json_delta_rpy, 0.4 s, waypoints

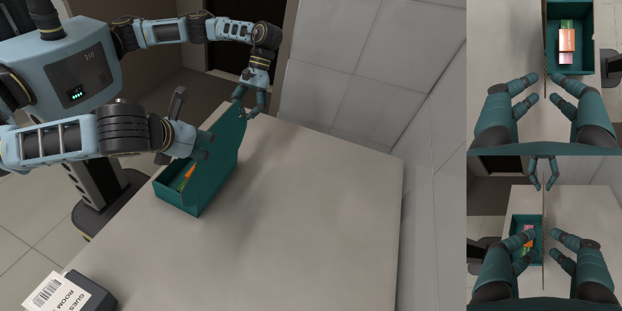R 606 -92 291, 2 75 -67, 100 1 3, 18, tips 18 -18 130, 19 16 130, -19 16 130, -19 -16 130. L 605 159 203, 2 -47 -88, -100 0 -2, 18, tips 19 18 130, 19 -16 130, -19 -16 129, -19 17 130. Base. Camera 864 -431 684, -31 62 -72, 88 48 4

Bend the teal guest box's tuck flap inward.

{"right": {"position": {"x": -0.1, "y": 19.4, "z": -16.9}, "rotation": {"roll": -0.1, "pitch": 1.2, "yaw": 0.0}, "grip": 0.10, "thumb": {"thumb_x": 0.0, "thumb_y": 2.3, "thumb_z": 0.6}, "index": {"index_x": 0.0, "index_y": -2.1, "index_z": -0.7}, "middle": {"middle_x": 0.0, "middle_y": -3.2, "middle_z": 0.2}, "ring": {"ring_x": 0.0, "ring_y": 2.1, "ring_z": -0.7}}, "left": {"position": {"x": 0.5, "y": -8.6, "z": -17.3}, "rotation": {"roll": 0.0, "pitch": 0.9, "yaw": 0.3}, "grip": 0.10, "thumb": {"thumb_x": 0.0, "thumb_y": -2.6, "thumb_z": 0.7}, "index": {"index_x": 0.0, "index_y": 3.0, "index_z": 0.2}, "middle": {"middle_x": 0.0, "middle_y": 3.0, "middle_z": 0.2}, "ring": {"ring_x": 0.0, "ring_y": -3.5, "ring_z": 0.2}}, "base": {"forward": -0.3, "left": -0.2, "turn_left": 0.0}}
